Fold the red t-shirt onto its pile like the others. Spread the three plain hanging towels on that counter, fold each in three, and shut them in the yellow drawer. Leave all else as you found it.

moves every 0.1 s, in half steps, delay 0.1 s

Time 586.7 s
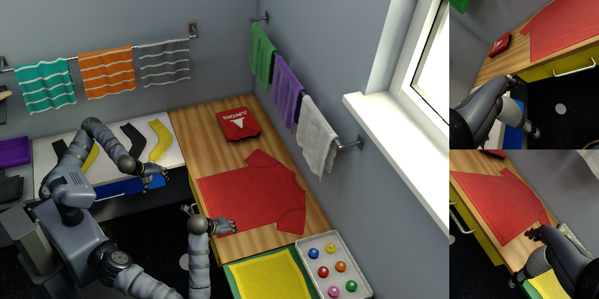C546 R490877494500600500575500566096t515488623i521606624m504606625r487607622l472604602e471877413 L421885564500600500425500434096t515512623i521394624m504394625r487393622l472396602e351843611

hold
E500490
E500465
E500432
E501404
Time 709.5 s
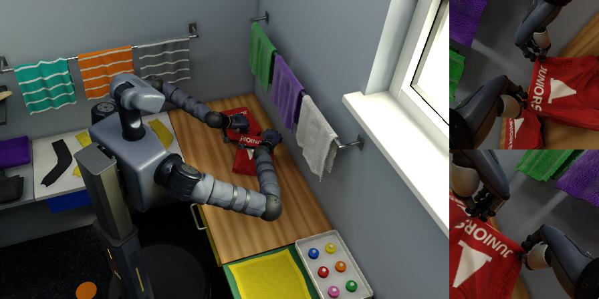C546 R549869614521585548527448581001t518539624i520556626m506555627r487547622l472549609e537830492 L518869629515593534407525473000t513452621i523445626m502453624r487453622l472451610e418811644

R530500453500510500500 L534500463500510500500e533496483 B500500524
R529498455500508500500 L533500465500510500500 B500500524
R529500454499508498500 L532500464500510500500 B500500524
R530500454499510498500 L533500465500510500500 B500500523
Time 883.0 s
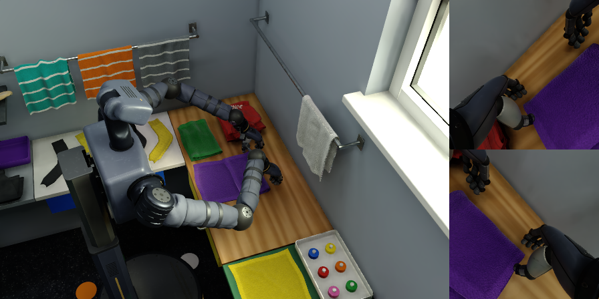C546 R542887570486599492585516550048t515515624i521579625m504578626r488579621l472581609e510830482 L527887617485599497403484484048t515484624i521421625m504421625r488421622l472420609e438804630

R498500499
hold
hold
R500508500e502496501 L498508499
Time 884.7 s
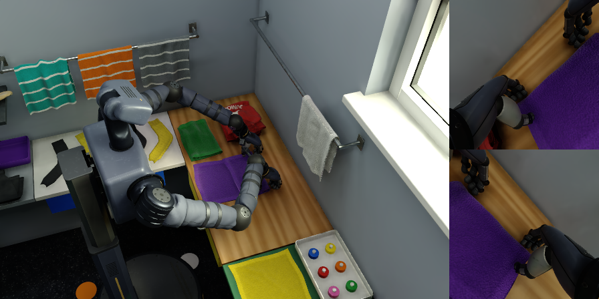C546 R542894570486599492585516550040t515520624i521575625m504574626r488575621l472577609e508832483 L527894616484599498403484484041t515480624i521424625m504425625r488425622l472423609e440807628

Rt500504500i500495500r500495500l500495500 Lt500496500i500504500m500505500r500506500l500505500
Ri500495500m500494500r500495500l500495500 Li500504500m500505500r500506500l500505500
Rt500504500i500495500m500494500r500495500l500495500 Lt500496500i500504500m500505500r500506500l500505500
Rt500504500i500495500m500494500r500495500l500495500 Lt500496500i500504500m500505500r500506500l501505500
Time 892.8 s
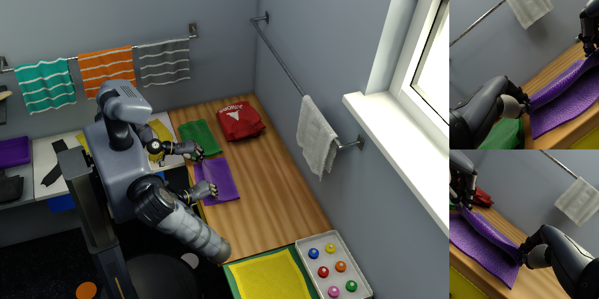C546 R482885552552579533567439542001t516538625i522553627m504554629r487548622l472549609e491854463 L468885600561579506422561492000t515461625i521446627m504448628r488453622l472451609e372813639

R485522494505500493500 L485524497502502494500
R488518497503500495500 L489518498502502494500
R494512498 L494510498501500496500
hold
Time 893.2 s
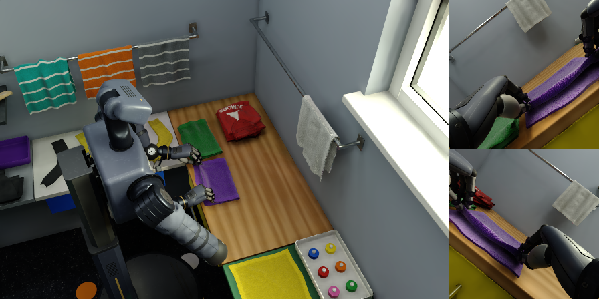C546 R478889552555575535564434541001t516538625i522554627m504554629r487548622l472549609e487856463 L466889600566575506425566494000t515461625i521446627m504448628r488453622l472451609e372817638

hold
L500500500
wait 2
R497500498501500498500 L496500499
R494502498 L492502497
R492502497501500498500 L491502496499500497500
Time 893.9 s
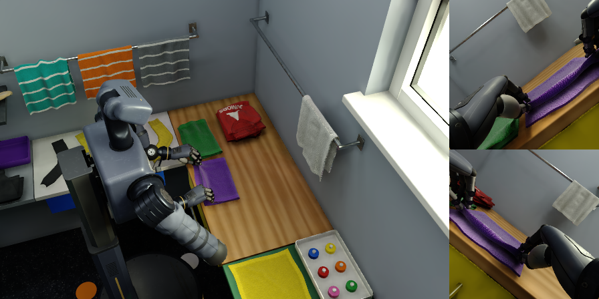C546 R478889551556575536563434540001t516538625i522554627m504554629r487548622l472549609e487856463 L465889600566575506425566493000t515461625i521446627m504448628r488453622l472451609e372817638

R492502497 L491502496
R495500497501500498500
R498500499
hold
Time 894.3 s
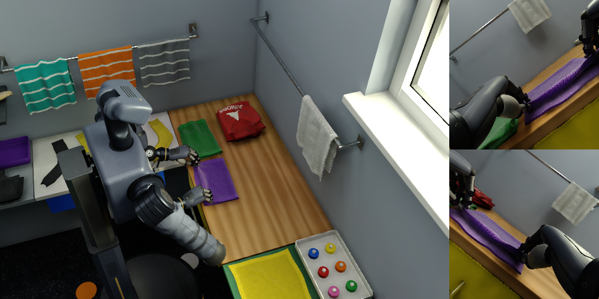C546 R477890551556574536563433540001t516538625i522554627m504554629r487548622l472549609e486857463 L463890599567574506426567493000t515461625i521446627m504448628r488453622l472451609e371817637

L500500500
Rt505541477m501482490l500501500 Lt505457476
R497498498t502529486i498483493m501490493r499506501l499506501 L496500499t503470485i499515493m501508494r499494501l499494501
R492498497t500504496i499503498m499507497r499514501l498516501 L494498498t501496496i500497498m500489499r499487501l498485501
R491498496t499486499i499516499m499515497r499522500l500523500 L492496497t499516500i499484499m500481498r499478500l500478500
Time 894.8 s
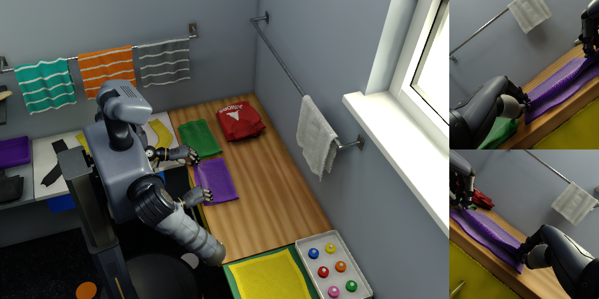C546 R477890551556574536563433540001t516538625i522554627m505554629r487549622l472551610e486857463 L463890599567574506426567493000t515461625i522446627m504448628r487451622l472449610e371817637

R491496496t499482500i499518499m500514498r501515499l501516499e489506495 L489496498t499519500i499482499m500483499r500483500l501484499
R489492495t499481501i499516499m500513499r501509499e485508490 L488494497t500519501i499485500m500488499r501492499
R489490495498500499500t499492501i500506500m500506500r501505499l501505499e483510489 L487490494500498500500t500507500i500495500m500496500r501495499l501495499
R487486494497500501500t500499500i500501500m500502500e483508489 L486484493502498501500
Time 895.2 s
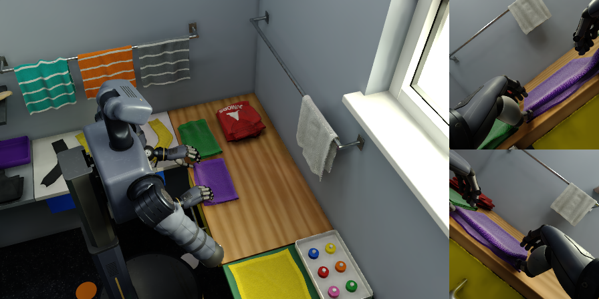C546 R475889550557574536563433540034t515522624i521572625m504571625r487569622l472571610e484858461 L461889598567574506426567493035t515478625i521428625m504428626r487431622l472429610e370816638

R487480494498500503500i500499500r500502500e485508487 L485480494501500503500t500499500m500501500
R492474494498500503500i500499500e484508484 L488474497499500504500
R497468493498500503500 L495468497499500504500
R510464492 L508464496
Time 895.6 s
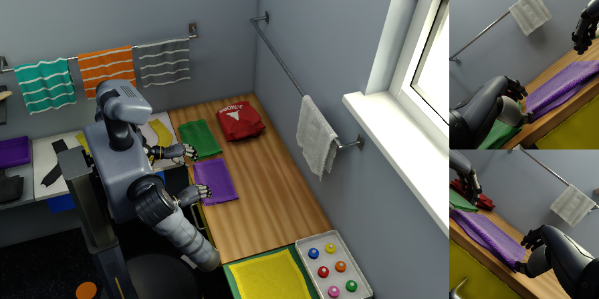C546 R472884549555576535564435541037t515521624i521573625m504573625r487573621l472575609e480860458 L458885597565576507425565493037t515479625i521427625m504428626r488427621l472425609e368812638

R527462489501500498500 L521462495501502498500
R542462485502500497500 L534462492
R554462481 L546462490499502497500
R562462480501500498500e543466469 L553462490
